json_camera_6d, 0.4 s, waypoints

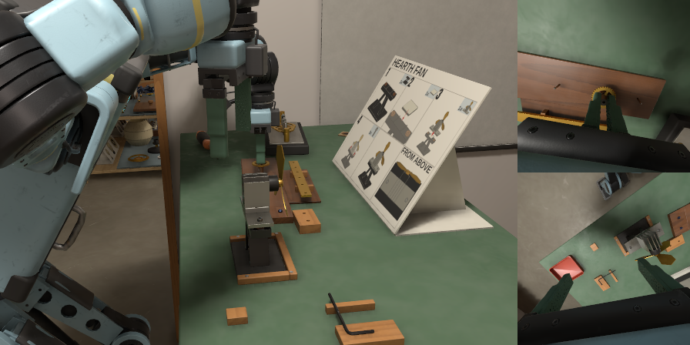R -34 -50 679, 2 94 35, 21 -34 92, 110. L 4 -36 1235, 2 94 33, -2 -33 94, 11. Base. Camera 440, -2 -94 -34
{"right": {"position": [-0.034, -0.050, 0.679], "rotation": [-0.978, -0.059, 0.203, 0.210, -0.341, 0.916], "gripper": 0.110}, "left": {"position": [0.004, -0.036, 1.235], "rotation": [-1.000, 0.027, -0.013, -0.021, -0.329, 0.944], "gripper": 0.011}, "base": [0.000, 0.000, 0.000]}

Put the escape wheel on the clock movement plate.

{"right": {"position": [-0.034, -0.050, 0.679], "rotation": [-0.978, -0.059, 0.203, 0.210, -0.341, 0.916], "gripper": 0.110}, "left": {"position": [0.004, -0.060, 1.228], "rotation": [-1.000, 0.027, -0.013, -0.021, -0.329, 0.944], "gripper": 0.000}, "base": [0.000, 0.000, 0.000]}
